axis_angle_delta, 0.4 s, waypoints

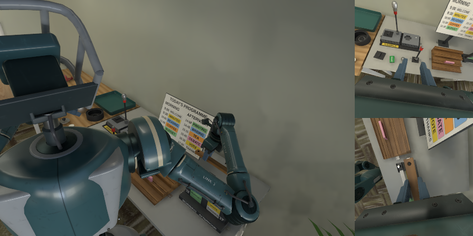R 137 -511 283, 19 8 -98, 34 -94 -1, 21. L 608 -31 339, 21 -71 -67, -96 -29 0, 34. Base. Camera -390 -63 897, 74 -40 -54, -44 -90 6

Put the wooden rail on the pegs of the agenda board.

right position: -1.0 3.3 -0.8; rotation: -0.85 0.53 0.00 0.5; gripper: 0.2
left position: 0.0 0.0 0.0; rotation: 0.25 -0.21 0.94 0.1
base: 0.0 0.0 0.0
